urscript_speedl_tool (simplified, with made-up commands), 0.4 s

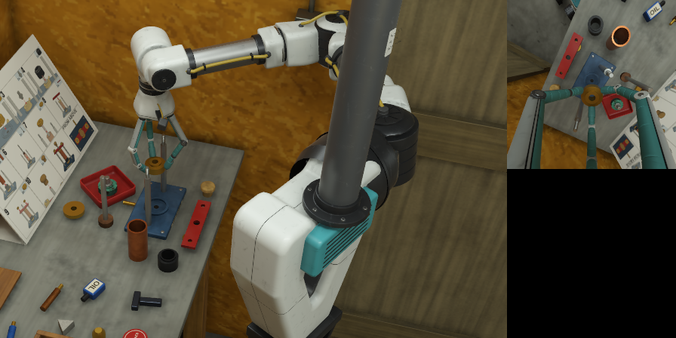R -133 1107 1263, 1 100 0, -98 1 21, 38, tips 0 -24 199, 22 14 199, -23 14 199. Base. Camera 2078, 5 66 75, 100 -8 0

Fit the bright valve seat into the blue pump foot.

speedl(in_tool([-0.002, 0.002, 0.176, 0.00, 0.00, 0.00]), a=5)
rq_move(221)
set_thumb([0.000, 0.000, 0.000])
set_index([0.000, 0.000, 0.000])
set_middle([0.000, 0.000, 0.000])
set_base([0.000, 0.000, 0.000])
